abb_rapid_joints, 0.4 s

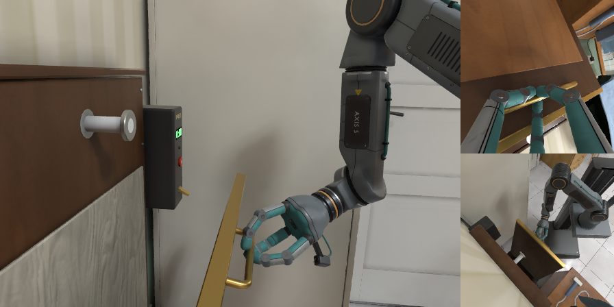R joints 102 52 132 69 81 105, 216 -390 892, 91 -20 -36, 40 66 64, 6, tips 0 -11 144, 8 1 142, -12 7 145. Torso joints 525. Camera 586 -7 1183, -62 -75 -23, -77 63 3
MoveAbsJ [102.0,52.4,132.2,69.3,81.4,104.9], vmax, fine, tool0;
g_MoveTo 6.4;
Set_thumb [0.0,-10.8,143.8];
Set_index [8.3,1.3,142.5];
Set_middle [-12.5,7.3,144.8];
Set_torso [524.9];

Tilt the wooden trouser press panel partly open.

MoveAbsJ [105.0,53.4,133.8,67.2,81.8,101.6], vmax, fine, tool0;
g_MoveTo 10.7;
Set_thumb [-1.0,6.3,132.8];
Set_index [-12.6,6.2,132.5];
Set_middle [14.4,-13.8,119.9];
